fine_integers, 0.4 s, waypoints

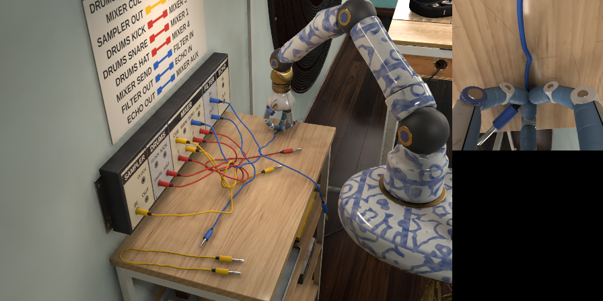R 495 -312 4, 0 0 -100, 83 -56 0, 0, tips 0 -7 134, 8 6 134, -4 4 133. Base. Camera 90 1079 896, 33 -76 -56, -93 -37 -5
49516,-31221,417,27705,14733,53,0,0,-660,13431,781,553,13395,-364,377,13298,0,0,0

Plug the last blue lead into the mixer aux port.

49458,-31300,242,27711,14738,50,0,0,329,12636,-523,-287,12300,537,-323,12348,7,0,0
